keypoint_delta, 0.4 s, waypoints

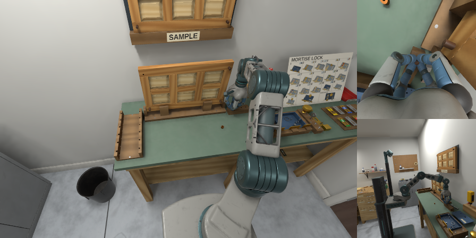R 326 653 677, 0 100 0, 24 0 97, 8, tips 0 -13 158, 14 0 158, 0 15 159, -13 0 158. Base. Head -9 49. Camera 656, 0 75 66, 100 0 0

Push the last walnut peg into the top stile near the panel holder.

R500494500502500508498500492t500517491i476500485m500476485r522500486 B500500500 E499498
